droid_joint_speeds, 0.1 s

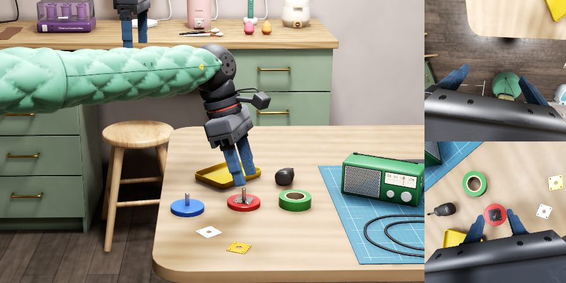R joints 88 13 -95 67 73 -77 68, 998 51 66, 30 -6 -95, -19 -98 0, 50. L joints 98 65 -87 113 97 -98 48, 698 381 242, 0 0 -100, 0 -100 0, 110. Torso joints 577. Camera 1163 -1177 555, -17 93 -32, 98 18 0

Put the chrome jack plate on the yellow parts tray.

[-0.09, -0.06, -0.01, -0.09, -0.07, 0.02, 0.14, 0.61, 0.00, 0.00, 0.00, 0.00, 0.00, 0.00, 0.00, 0.00, 0.000]
